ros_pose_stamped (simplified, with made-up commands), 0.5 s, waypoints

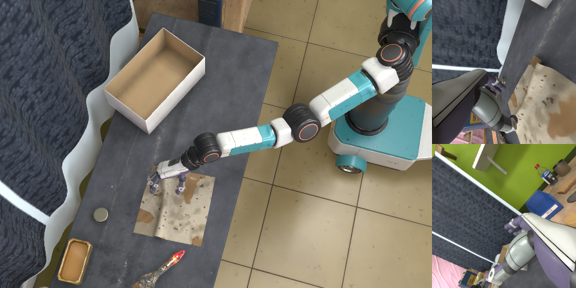R 481 -42 1123, 28 96 6, 96 -27 -8, 93, tips 15 -10 122, 21 103 119, 4 105 123, -13 105 119, -28 101 98. L 681 725 801, 0 59 -80, -99 -8 -6, 62, tips 15 -9 122, 21 -86 123, 4 -86 123, -12 -87 120, -28 -88 105. Camera 413 1184 2512, 8 -35 -93, -96 -26 1
right_pose: {position: {x: 0.4813, y: -0.0415, z: 1.1225}, orientation: {x: -0.564, y: -0.390, z: -0.565, w: 0.459}}
right_gripper: {position: 0.0931}
right_thumb: {thumb_x: 0.0148, thumb_y: -0.0097, thumb_z: 0.1220}
right_index: {index_x: 0.0213, index_y: 0.1034, index_z: 0.1191}
right_middle: {middle_x: 0.0039, middle_y: 0.1051, middle_z: 0.1229}
right_ring: {ring_x: -0.0126, ring_y: 0.1054, ring_z: 0.1195}
right_little: {little_x: -0.0284, little_y: 0.1015, little_z: 0.0984}
left_pose: {position: {x: 0.6807, y: 0.7252, z: 0.8012}, orientation: {x: -0.705, y: 0.636, z: 0.210, w: 0.232}}
left_gripper: {position: 0.0617}
left_thumb: {thumb_x: 0.0149, thumb_y: -0.0094, thumb_z: 0.1218}
left_index: {index_x: 0.0207, index_y: -0.0863, index_z: 0.1227}
left_middle: {middle_x: 0.0041, middle_y: -0.0859, middle_z: 0.1226}
left_ring: {ring_x: -0.0124, ring_y: -0.0868, ring_z: 0.1196}
left_little: {little_x: -0.0282, little_y: -0.0876, little_z: 0.1048}

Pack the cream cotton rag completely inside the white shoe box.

right_pose: {position: {x: 0.4812, y: -0.0416, z: 1.1226}, orientation: {x: -0.563, y: -0.391, z: -0.565, w: 0.459}}
left_pose: {position: {x: 0.6818, y: 0.7273, z: 0.7343}, orientation: {x: -0.700, y: 0.641, z: 0.215, w: 0.231}}
left_thumb: {thumb_x: 0.0147, thumb_y: -0.0090, thumb_z: 0.1215}
left_index: {index_x: 0.0206, index_y: -0.0862, index_z: 0.1223}
left_ring: {ring_x: -0.0125, ring_y: -0.0866, ring_z: 0.1196}
left_little: {little_x: -0.0277, little_y: -0.0883, little_z: 0.1048}
